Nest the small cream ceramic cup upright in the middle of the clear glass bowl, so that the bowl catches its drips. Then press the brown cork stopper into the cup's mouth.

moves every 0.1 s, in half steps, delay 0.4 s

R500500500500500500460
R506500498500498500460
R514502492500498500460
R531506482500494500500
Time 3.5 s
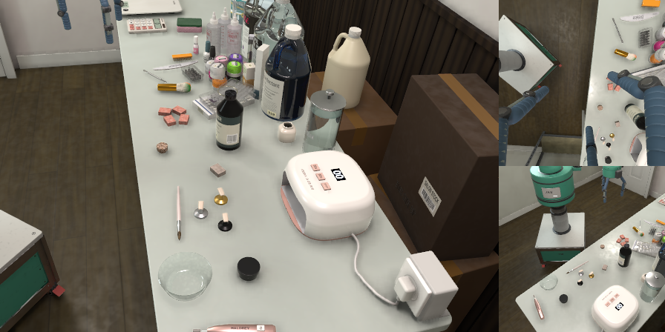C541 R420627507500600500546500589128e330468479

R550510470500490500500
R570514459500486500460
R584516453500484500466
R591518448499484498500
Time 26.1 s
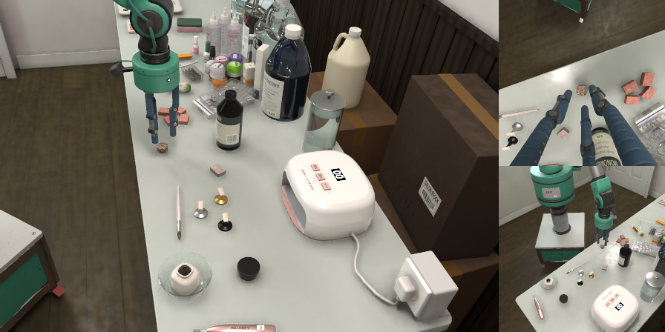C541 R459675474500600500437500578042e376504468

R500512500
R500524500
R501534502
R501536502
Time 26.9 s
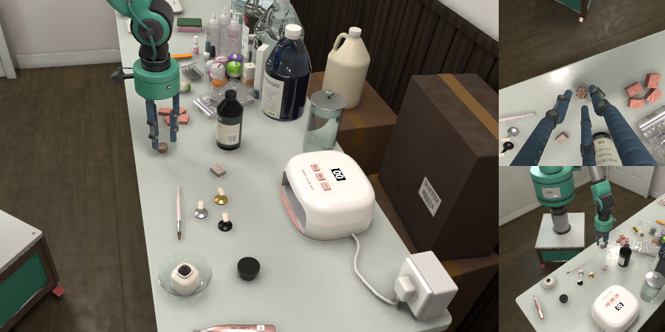C541 R459680474500600500437500578042e378506468

hold
R500498500500500500468
hold
hold
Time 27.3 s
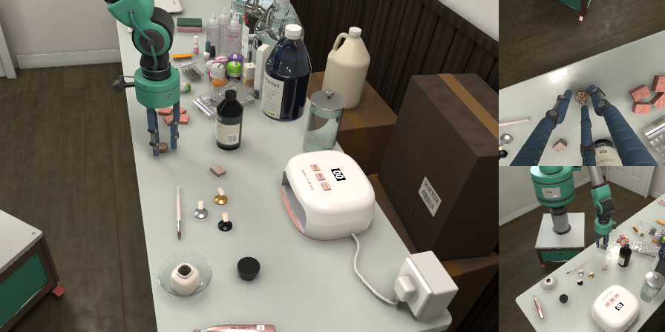C541 R459685474500600500437500578042e380510469

hold
hold
hold
hold
hold
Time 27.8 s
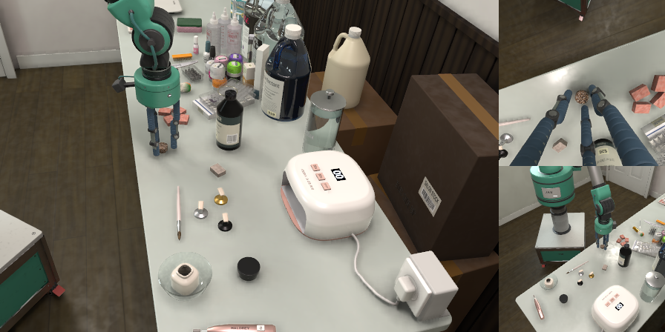C541 R459684474500600500437500578038e380510469

R499488498
R499472498
R500446496
R503428488
R510418463
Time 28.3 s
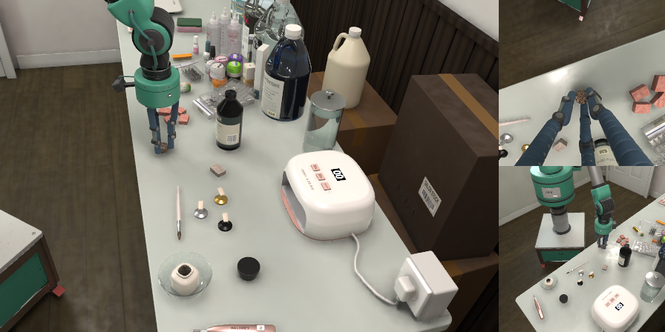C541 R459684474500600500437500578027e380510469

R515426439
R522448414
R526472399
R527490390
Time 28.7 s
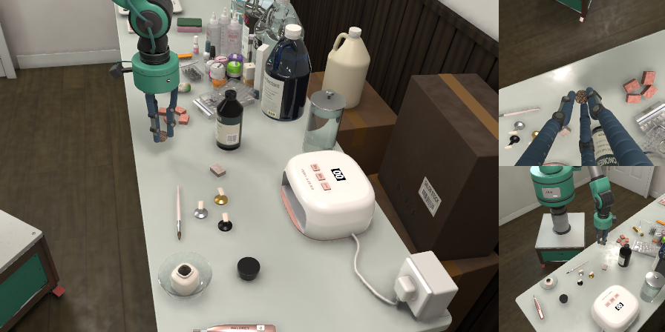C541 R459672472500600500437500578027e376503468

R529494390
R527494390
R529496390
R529498390
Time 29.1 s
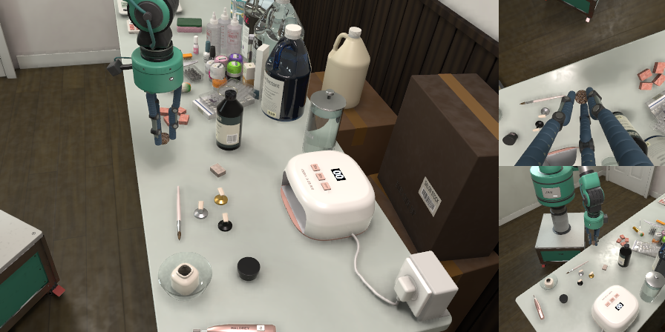C541 R464663453500600501437499578027e373499458

R529496390
R529496390497500499500
R528496392
R530496392
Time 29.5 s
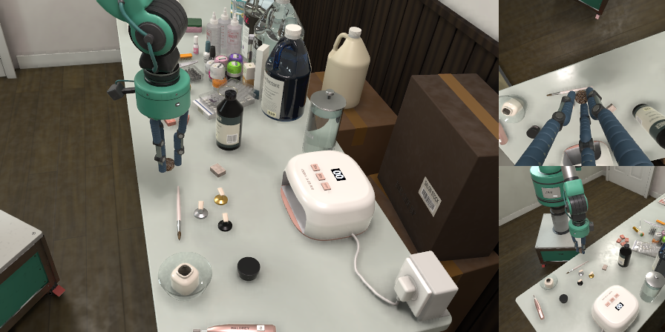C541 R470662429499600501437499578027e376502446

R527496390
R527496390
R527496397
R523500412
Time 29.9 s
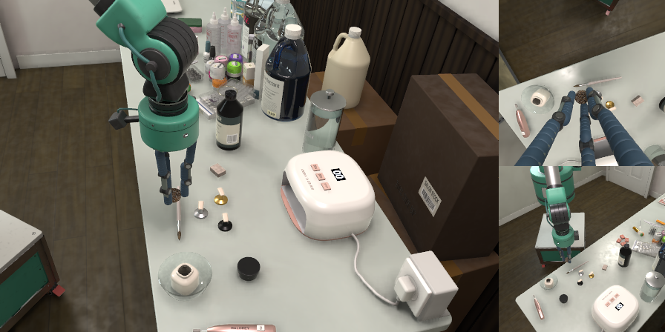C541 R476661406500600501437499578027e379507434

R518504431
R510510457
R507516480
hold
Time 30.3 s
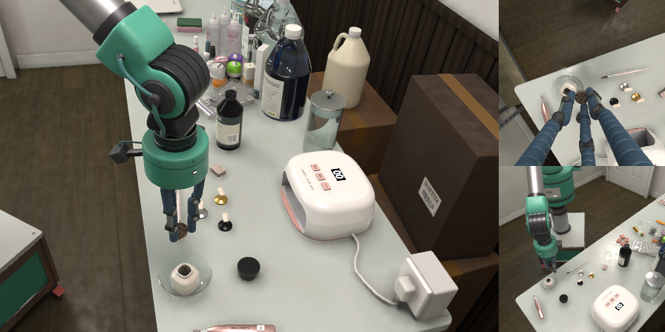C541 R482660383499600501437499578027e382515422

R502504499
hold
R500500500
R498502501
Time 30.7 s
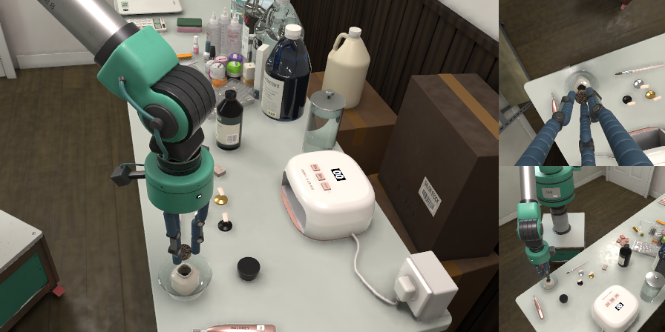C541 R483663375500600500437500578027e384520417

R498508501
R500518500
R500532500
R500538500
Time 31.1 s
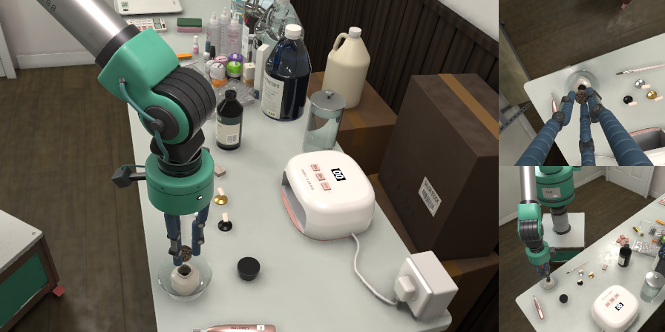C541 R484663375500600500437500578027e384521417

R500534500
R500522500
R500514500
R500516500
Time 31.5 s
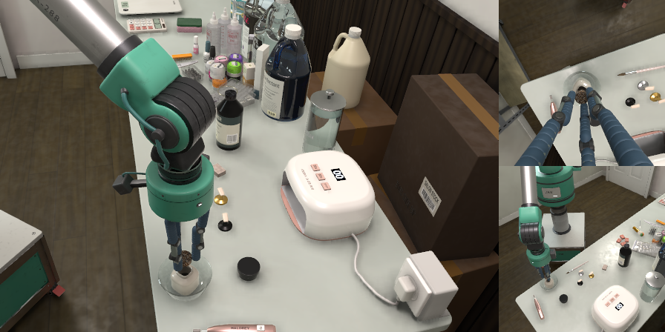C541 R484668375500600500437500578027e385523416

R498516501
R498514501
R496520502
R496524502
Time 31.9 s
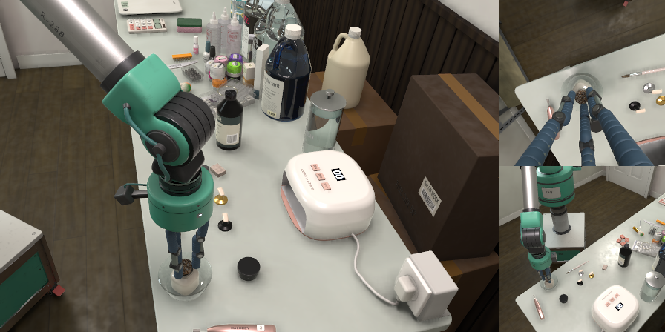C541 R484673375500600500437500578027e386526416

hold
R494524502
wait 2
R494518502
R496514502
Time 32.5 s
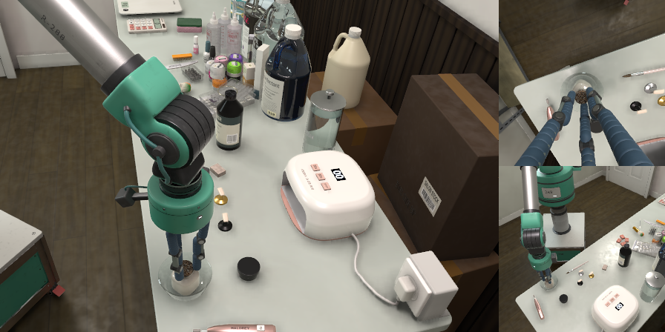C541 R484674375501600500437501578027e387527416

R496506502
R496498502
R496494502
R500490500
R500492500
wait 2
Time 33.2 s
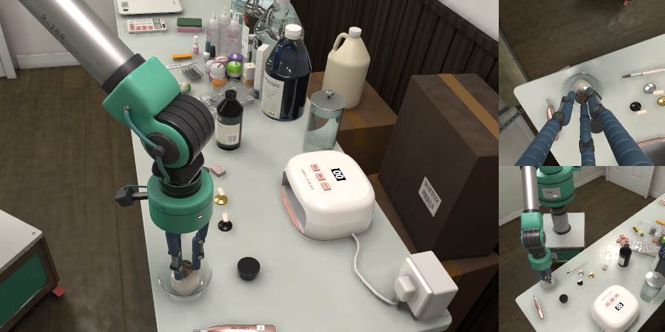C541 R484673375500600500437500578027e387527416

hold
R500490500
R500482500
R500478500
R500484500
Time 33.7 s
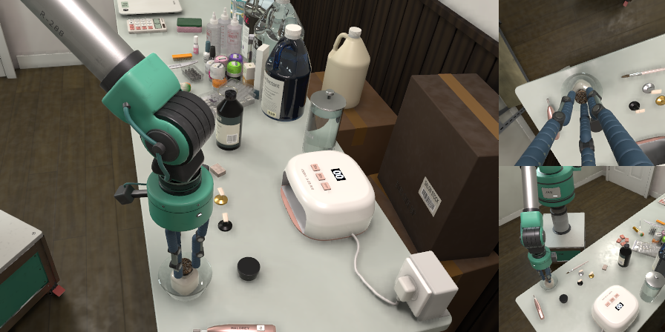C541 R484672375500600500437500578027e386526416

R500500500
R500516500
R500522500
R500516500
